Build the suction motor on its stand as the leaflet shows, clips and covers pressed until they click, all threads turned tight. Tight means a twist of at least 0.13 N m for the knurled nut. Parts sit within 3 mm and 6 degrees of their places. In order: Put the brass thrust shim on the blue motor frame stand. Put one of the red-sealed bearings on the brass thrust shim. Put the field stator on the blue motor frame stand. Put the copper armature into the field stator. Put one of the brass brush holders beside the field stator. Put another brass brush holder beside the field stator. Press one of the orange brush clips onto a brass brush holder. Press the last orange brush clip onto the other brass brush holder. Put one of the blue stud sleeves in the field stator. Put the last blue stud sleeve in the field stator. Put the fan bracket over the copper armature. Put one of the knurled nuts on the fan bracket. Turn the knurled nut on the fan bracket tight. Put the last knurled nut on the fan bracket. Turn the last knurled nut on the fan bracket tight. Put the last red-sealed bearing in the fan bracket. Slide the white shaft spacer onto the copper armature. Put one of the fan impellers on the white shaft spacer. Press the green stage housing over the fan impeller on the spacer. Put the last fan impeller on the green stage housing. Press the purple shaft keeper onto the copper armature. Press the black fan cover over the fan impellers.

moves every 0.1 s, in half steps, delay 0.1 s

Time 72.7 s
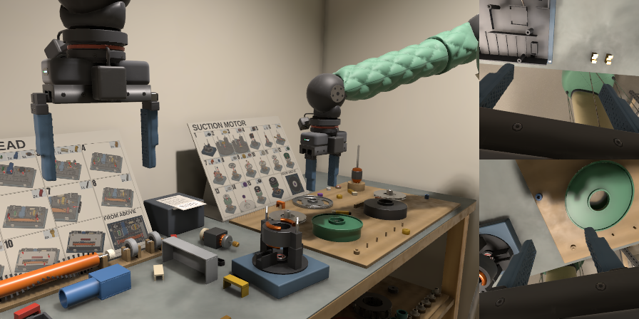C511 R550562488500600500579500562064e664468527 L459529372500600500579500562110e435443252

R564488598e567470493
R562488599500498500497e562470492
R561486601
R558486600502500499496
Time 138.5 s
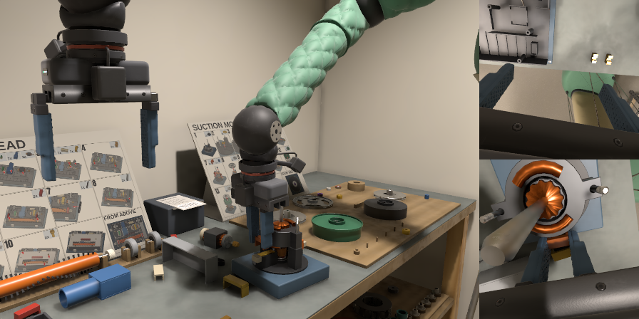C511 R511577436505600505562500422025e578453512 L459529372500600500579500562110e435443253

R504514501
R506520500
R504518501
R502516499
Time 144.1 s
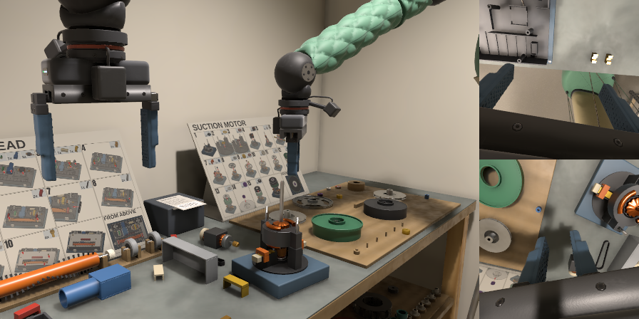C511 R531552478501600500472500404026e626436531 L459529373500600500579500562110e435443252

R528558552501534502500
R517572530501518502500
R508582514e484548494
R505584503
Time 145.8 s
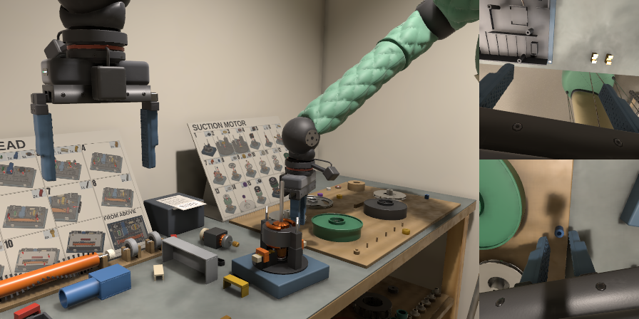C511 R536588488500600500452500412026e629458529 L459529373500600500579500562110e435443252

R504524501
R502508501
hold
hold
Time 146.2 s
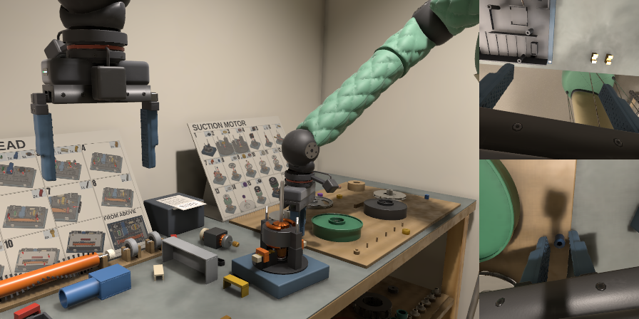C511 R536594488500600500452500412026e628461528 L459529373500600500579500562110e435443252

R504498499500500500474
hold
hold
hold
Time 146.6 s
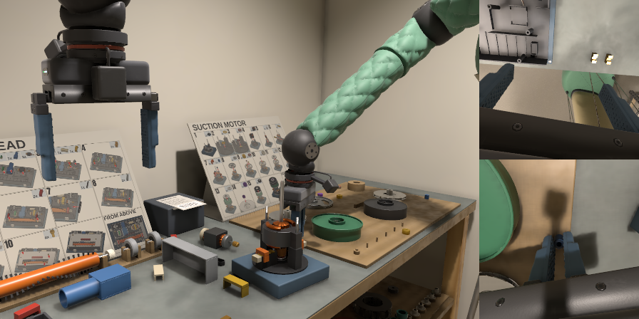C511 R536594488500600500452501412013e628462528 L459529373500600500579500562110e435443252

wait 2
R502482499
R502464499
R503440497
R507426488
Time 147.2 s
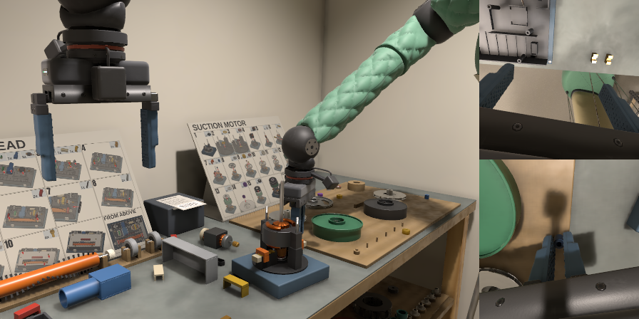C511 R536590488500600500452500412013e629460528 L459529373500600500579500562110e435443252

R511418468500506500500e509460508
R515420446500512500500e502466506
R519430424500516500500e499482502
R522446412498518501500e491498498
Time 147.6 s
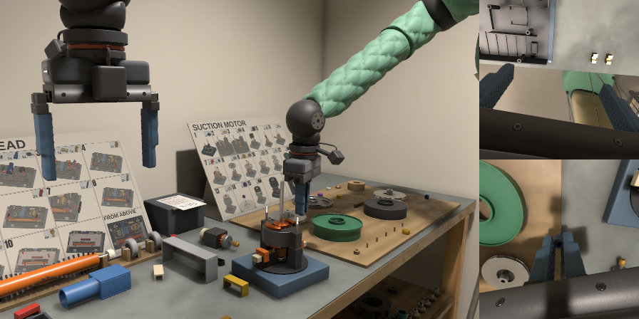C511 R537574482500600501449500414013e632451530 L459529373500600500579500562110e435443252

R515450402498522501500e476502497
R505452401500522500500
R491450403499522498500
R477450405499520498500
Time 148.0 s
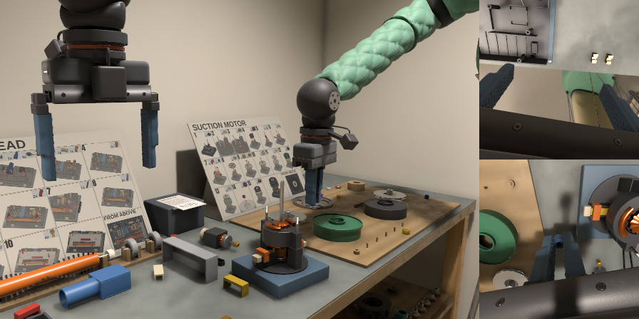C511 R540564463499600501437500423013e629450530 L459529372500600500579500562110e435443252

R464452411500520500500
R458456419500518500500
R464462433498516501500
R470472448498514501500
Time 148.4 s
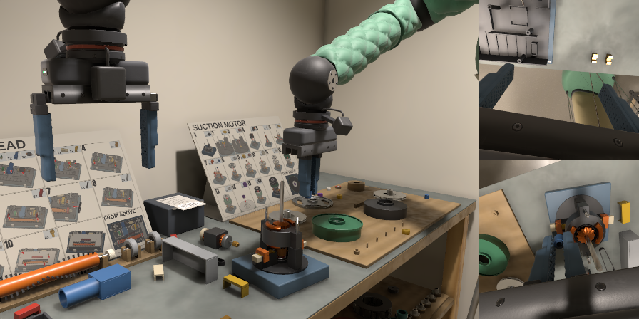C511 R533554444500600501426501433013e614453527 L459529373500600500579500562110e435443252

R484494467
R494512485
R501524496
R504526499e491510496
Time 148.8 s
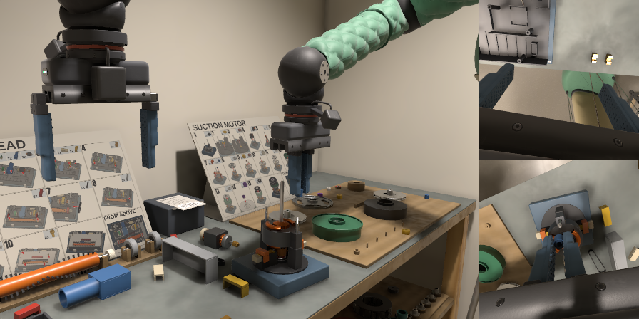C511 R528552436500600500422500438013e607455525 L459529373500600500579500562110e435443253

R504516501e493508496
Re495504497
R502498499
hold
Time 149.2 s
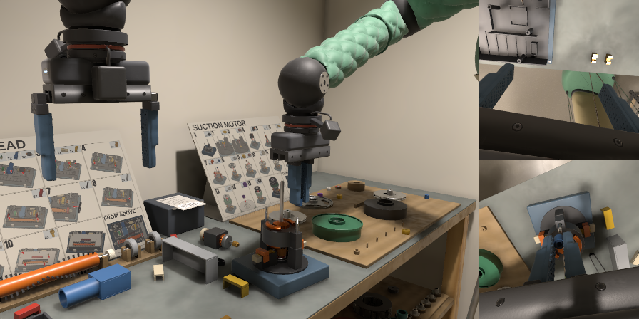C511 R528556436500600500422500437013e606457524 L459529373500600500579500562110e435443253

R502500499
R502510499
R502520499
R502522499502500499500
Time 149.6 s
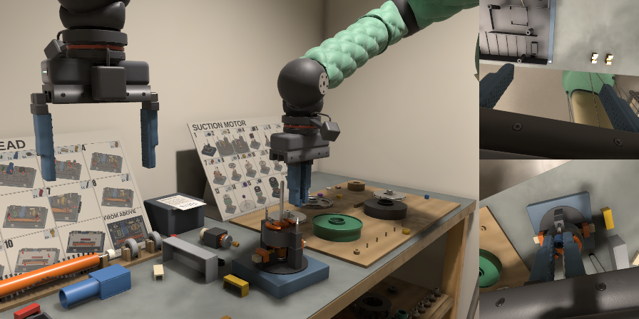C511 R528557436500600500422500437013e606457524 L459529372500600500579500562110e435443253

R502520499
R504514499
R504510499
R502510499
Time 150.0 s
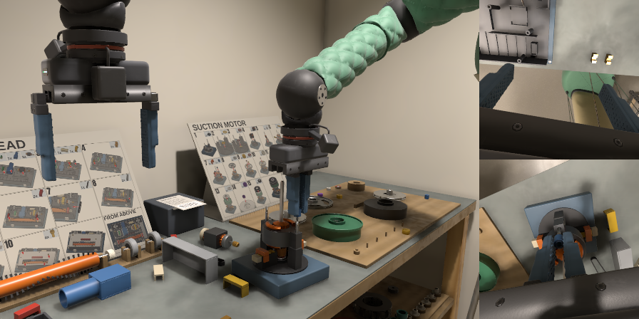C511 R528562436501600501422501437013e605460523 L459529373500600500579500562110e435443253

R502514499
R502522499
R502528499
R504526499
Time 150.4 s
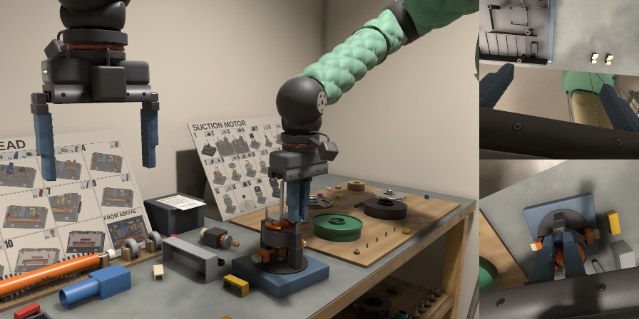C511 R527565436501600501422501437013e605462522 L459529373500600500579500562110e435443253

R504518499
hold
hold
R502500499
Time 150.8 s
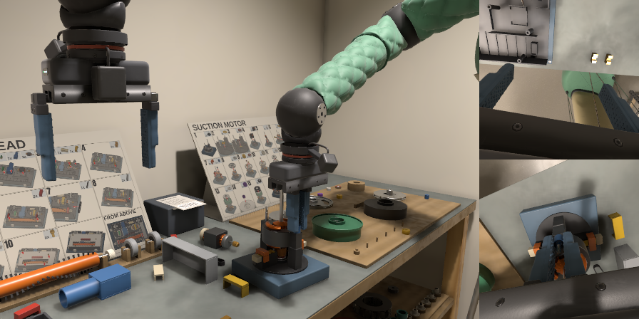C511 R528569436501600501422501437013e605465522 L459529373500600500579500562110e435443253

hold
R502500499500500500510
R502500499501500502509
hold
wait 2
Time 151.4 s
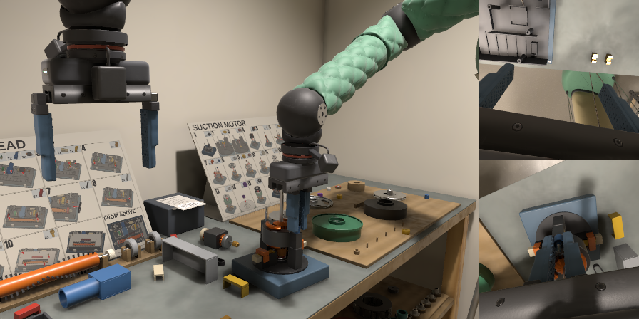C511 R527569436500600501422501437013e605465522 L459529373500600500579500562110e435443253

hold
hold
R504496501
hold
hold
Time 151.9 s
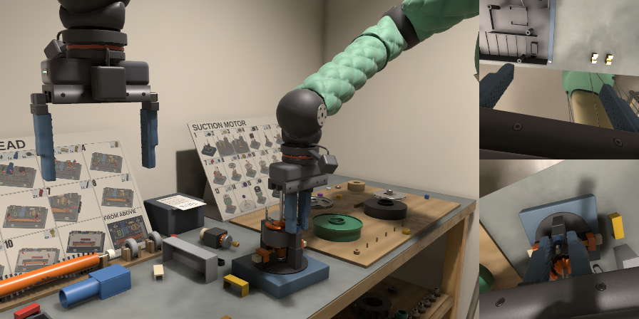C511 R527570436500600501422501437022e605465522 L459529373500600500579500562110e435443253

hold
R504482499
R504464501
R515446514500502500500
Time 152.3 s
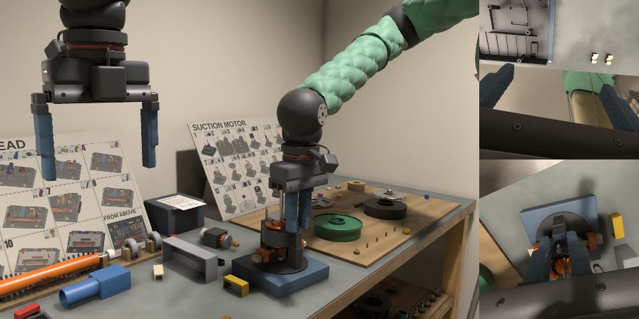C511 R528569436500600501422501437022e605465522 L459529373500600500579500562110e435443253

R531442528500504500500
R553462553500508500500e568462526
R569490574498510501500e593470527
R577506586498510501500e607478523
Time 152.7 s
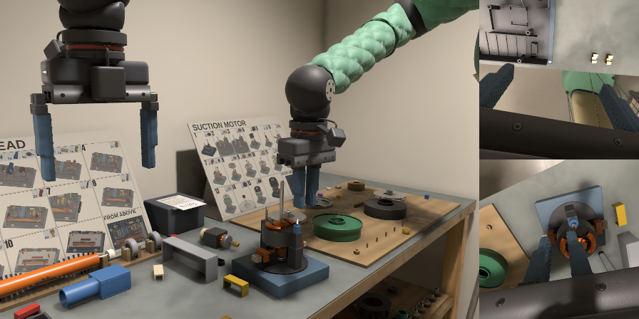C511 R533559442500600501420501440022e614457526 L459529373500600500579500562110e435443253

R580510587500512500500
R579512585500512500500
R576512582500510500500
R576512582500510500500
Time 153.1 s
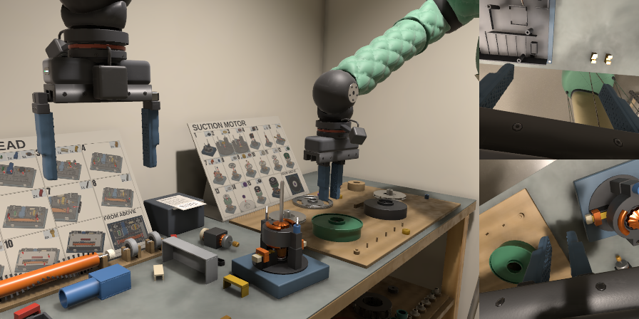C511 R549561460500600500415500447022e639453531 L459529373500600500579500562110e435443252

R578510583502512499500
R576510582502512499500e596478495
R579510585500510500500
R579512585500510500500
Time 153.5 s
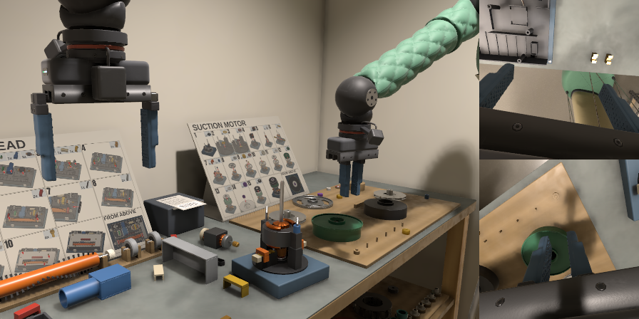C511 R564564478500600500411500453022e663449530 L459529372500600500579500562110e435443252

R579512585500512500503
R578512583500512500500
R576510584500510500500e575486478
R576510582500510500500e567484479
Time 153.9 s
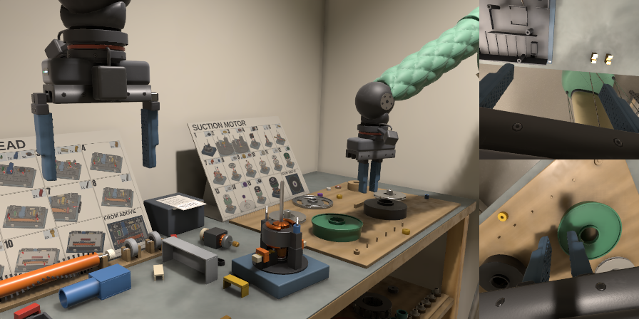C511 R580567496500600500408500461025e684446526 L459529373500600500579500562110e435443252

R576510584500510500500e566486477
R578510583500512500500e565496473
R576510582502512499500e568512468
R578512582502510499500
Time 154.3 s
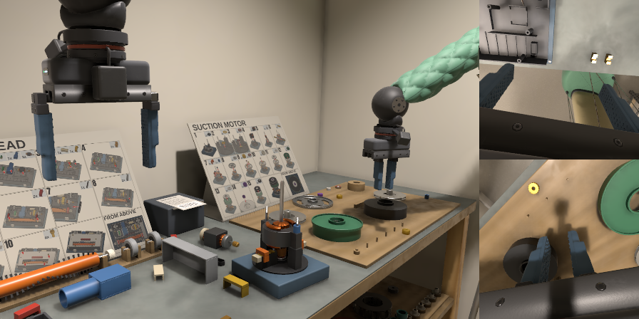C511 R596569514499600500405499468025e701443520 L459529373500600500579500562110e435443252

R578512583500510500500
R576510584500510500500
R576510584502512499500
R576510584502512499500e523492487
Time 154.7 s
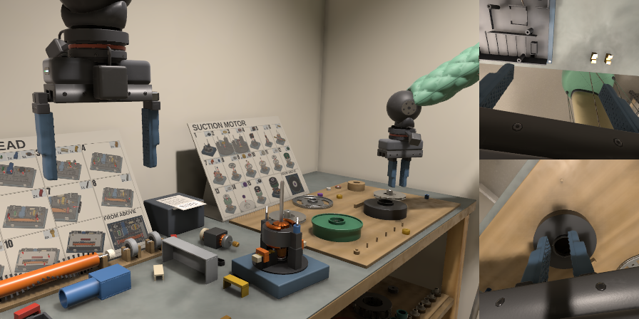C511 R612572532500600499403500475025e714444514 L459529373500600500579500562110e435443252

R576510584500512500500
R574508583500510500500
R575510580502510499500
R576510582502510499500
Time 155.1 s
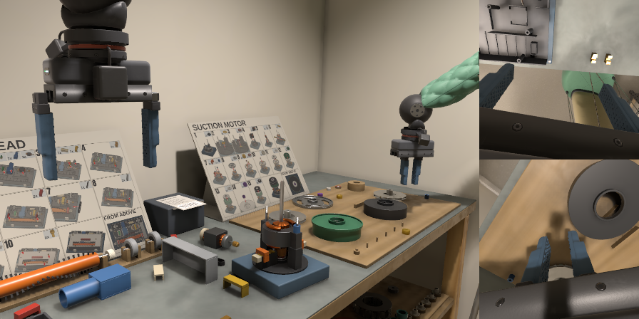C511 R628575550500600499401500483025e720443510 L459529373500600500579500562110e435443252

R576510582500512500500e500500500
R574510583500512500500e493502504
R573508581502510499500e490506507
R566508570502508499500e488508508
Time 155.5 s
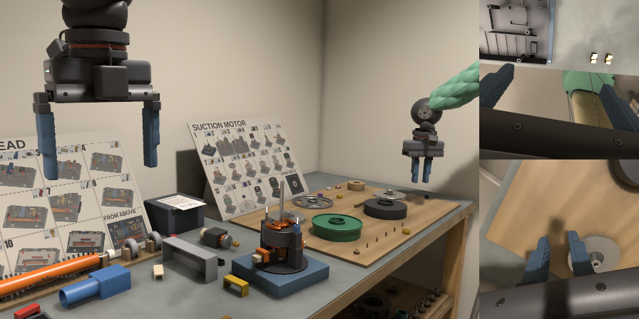C511 R644578568500600499400500492025e723443508 L459528373500600500579500562110e435443252

R558508564502508499500e486512508
R539514541502506499500e479510512
R518518518
R506512505
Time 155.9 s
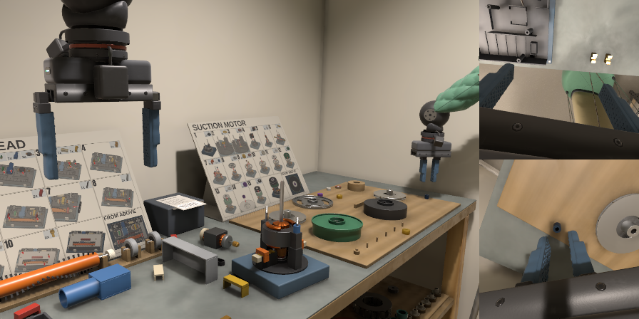C511 R655581581500600500400500497025e721445509 L459528373500600500579500562110e435443252

R502502499
R499496496500500500500
hold
hold
hold
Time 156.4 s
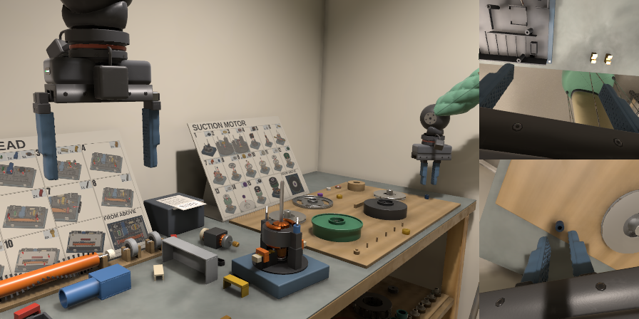C511 R656583582500600500400500497025e720445510 L459529373500600500579500562110e435442252

hold
R497496497
R494494495
hold
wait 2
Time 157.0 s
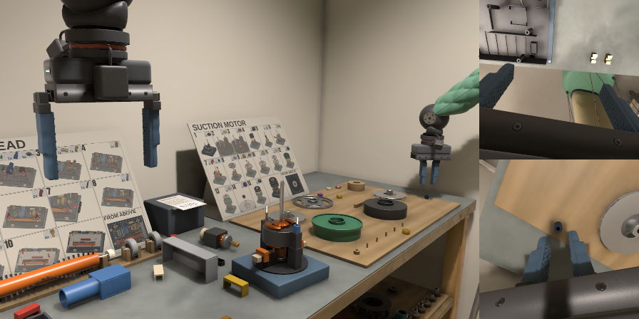C511 R655583582500600500400500497025e720445510 L459529373500600500579500562110e435442252

R501510498
R501524498
R501538496
R501542496
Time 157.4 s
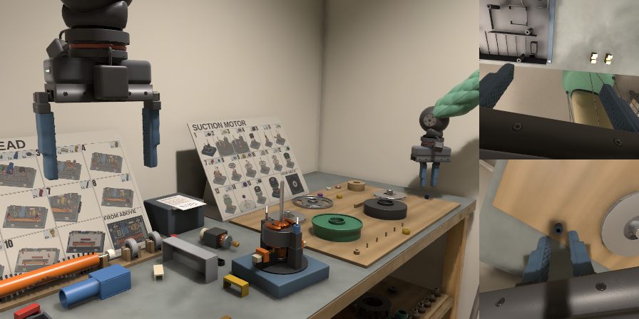C511 R656585582500600500400500497025e719446510 L459528373500600500579500562110e435442252

R501534498
R501520498
R501506498
R501500496
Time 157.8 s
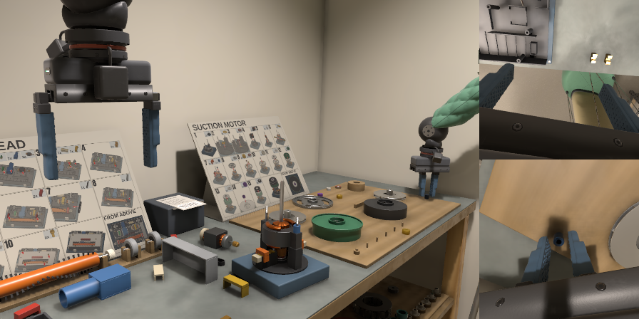C511 R656593582500600500400500497025e715450512 L459529373500600500579500562110e435442252

hold
R499496496500502500476
hold
hold
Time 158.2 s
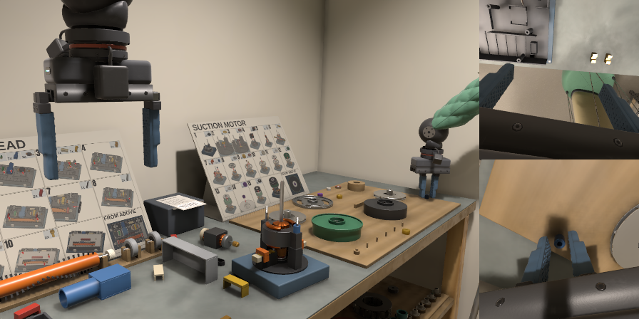C511 R656594582500600500400500498023e715450512 L459528373500600500579500562110e435442252

hold
hold
hold
R499478498
R496460495
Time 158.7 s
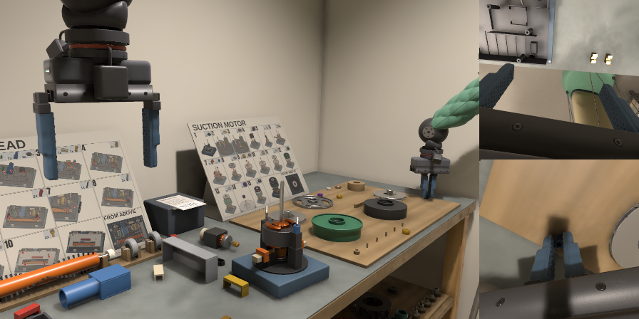C511 R656594582500600500400500498012e715450512 L459529373500600500579500562110e435442252

R485444484500498500500e512476497
R468442468500494500500e512478497
R443452448500492500500e506484498
R426466430500490500500e492490507
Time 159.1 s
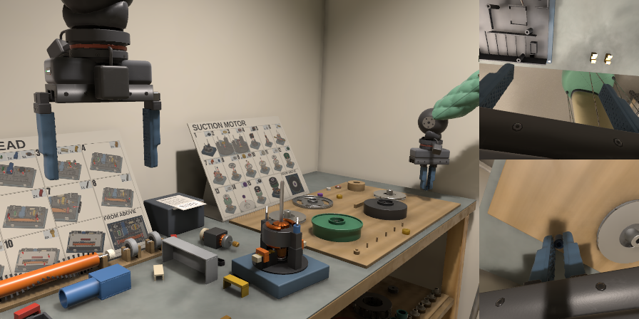C511 R653584579500600500400500496012e720446510 L459529373500600500579500562110e435443252

R418476424500490500500e479494514
R415476423500490500500
R417478422500488500500
R415476423500488500500
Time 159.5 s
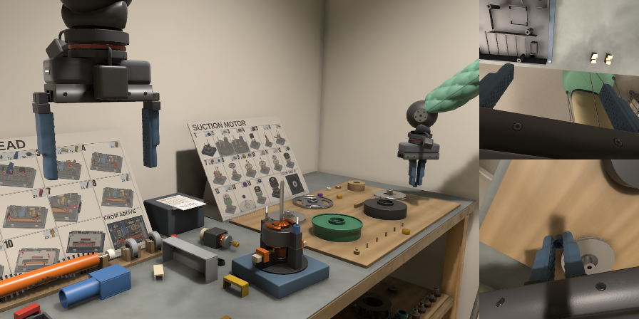C511 R636579564500600501401500489012e719444511 L459529373500600500579500562110e435443252

R417478422498490501500
R419478423498490501500e459500524
R418476424500488500500e450496529
R415476423500488500500
